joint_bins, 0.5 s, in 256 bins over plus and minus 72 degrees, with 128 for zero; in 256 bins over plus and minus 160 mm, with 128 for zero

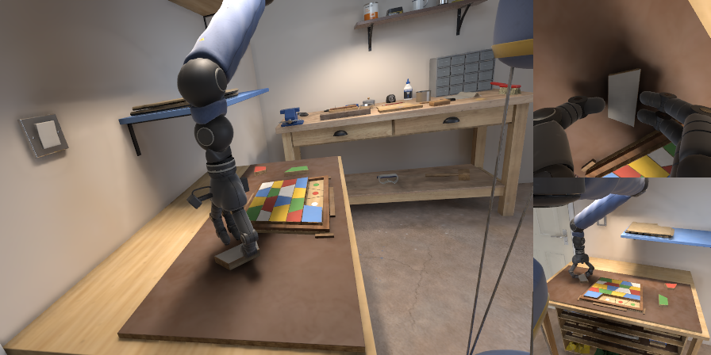R joints 90 26 -124 91 -56 -1 -139, 774 -145 45, 1 0 -100, 42 -91 0, 50, tips 0 -37 160, 15 35 162, -15 35 161. Torso joints 903. Base. Camera 718 419 388, -6 -94 -32, -98 11 -16

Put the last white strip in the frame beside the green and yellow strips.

126 128 128 126 129 127 127 84 128 128 128 128 128 128 128 128 128 128 128 128 128
